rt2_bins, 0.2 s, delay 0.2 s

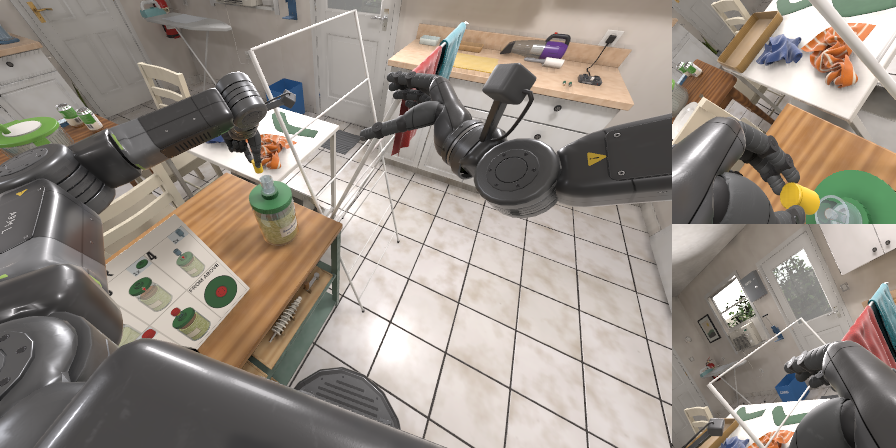R 452 67 531, 25 93 -27, 93 -15 33, 96, tips 15 -12 123, 21 106 124, 4 106 125, -13 107 122, -28 104 102. L 526 395 313, 0 0 -100, -63 -78 0, 16, tips 14 -30 124, 24 -62 125, 6 -60 125, -10 -42 58, -22 -41 53. Base. Camera 65 24 704, 61 19 -77, 29 -96 0

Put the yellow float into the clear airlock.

0 128 128 128 128 128 128 0 128 128 128 128 128 128 128 128 128 128 128 128 128 128 128 128 127 128 128 128 128 252 128 128 128 128 128 128 128 128 128 128 128 128 128 128 128 128 128 128
